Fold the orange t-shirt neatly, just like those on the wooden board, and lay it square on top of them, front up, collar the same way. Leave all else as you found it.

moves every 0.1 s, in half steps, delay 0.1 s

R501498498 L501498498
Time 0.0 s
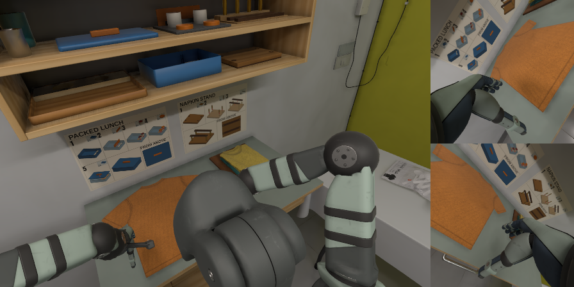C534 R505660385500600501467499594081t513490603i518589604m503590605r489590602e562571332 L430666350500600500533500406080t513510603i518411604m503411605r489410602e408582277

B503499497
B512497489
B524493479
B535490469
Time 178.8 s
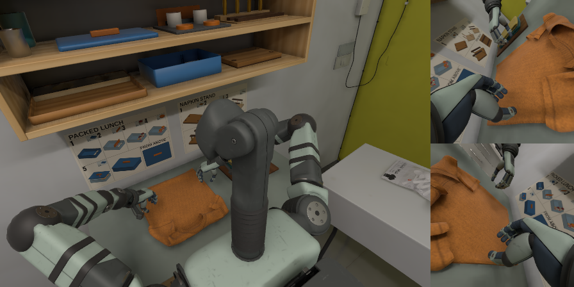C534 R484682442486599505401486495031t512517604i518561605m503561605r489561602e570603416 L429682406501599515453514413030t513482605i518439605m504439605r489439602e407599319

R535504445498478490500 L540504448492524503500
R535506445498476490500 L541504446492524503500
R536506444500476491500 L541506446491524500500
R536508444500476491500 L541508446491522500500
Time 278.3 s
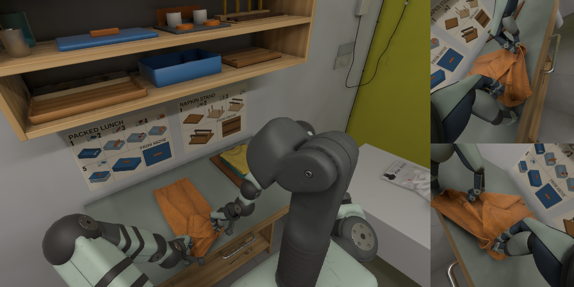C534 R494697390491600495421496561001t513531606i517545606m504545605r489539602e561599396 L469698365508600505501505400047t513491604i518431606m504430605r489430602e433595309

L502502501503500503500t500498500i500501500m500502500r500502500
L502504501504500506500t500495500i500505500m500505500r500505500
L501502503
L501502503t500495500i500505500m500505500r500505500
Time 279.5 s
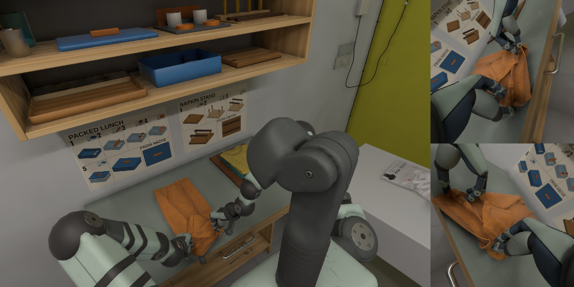C534 R494697390491600495421496561001t513531606i517545606m504545605r489539602e561599396 L469699368505600507501507400025t513480605i518444606m504441605r489444602e434595311

L502504501t499495500i500506500r500505500
L502504501t500495500i500508499m500505500r500505500
Lt500495500i500508499m500506500r500505500
L501504498t500495500i500507499r500505500
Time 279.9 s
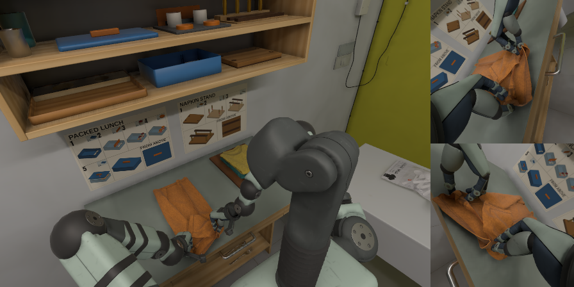C534 R494697390491600495421496561001t513531606i517545606m504545605r489539602e561599396 L469698369505600508501508400014t513475605i518450606m504445605r489450602e435595312

L500504500t500495500i500507500m500506500r500505500
Lt500494499i500506499m500500499r500505500
L501502498t500494500i500506499r500505500
L502500496t500493499i500506498r500505500
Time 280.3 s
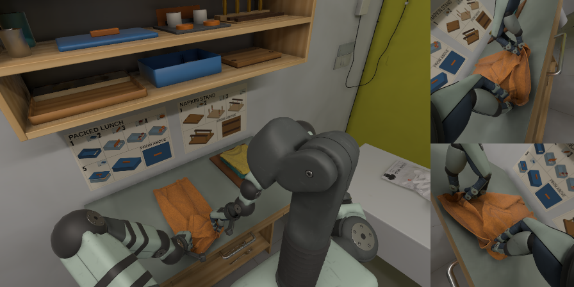C534 R494697390491600495421496561001t513531606i517545606m504545605r489539602e561599396 L469698369505600507501507400007t513471605i518456606m504448605r489456602e435595312

Li499502499r500505500
Lt500494499i499503499r500502500
Lt500491497i498506498m500501500r500498500
Lt501486495i499510496m500503499
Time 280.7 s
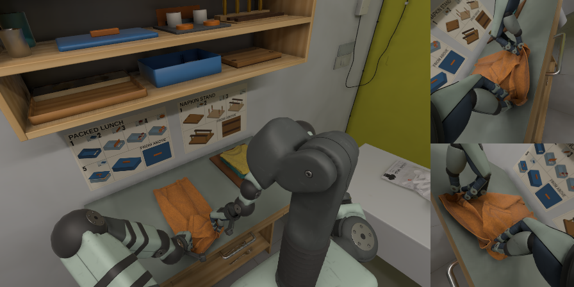C534 R494697390491600495421496561001t513531606i517545606m504545605r489539602e561599396 L469698369505600507501507400006t513469605i518455606m504447605r489460602e435595312

Lt502481493i499513495m500504499r500498500
L500500500t502482493
hold
Lt502483494i496513495m500502500r500501500
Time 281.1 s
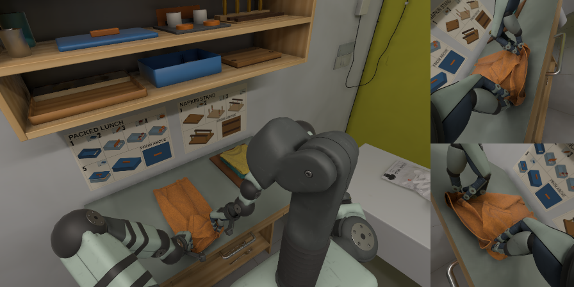C534 R494697390491600495421496561001t513531606i517545606m504545605r489539602e561599396 L469698369505600507501507400001t512466604i521456606m504450604r489458602e435595312

Lt503484494
Lr500502500
Lt505484494i497514494m500502499
hold
hold
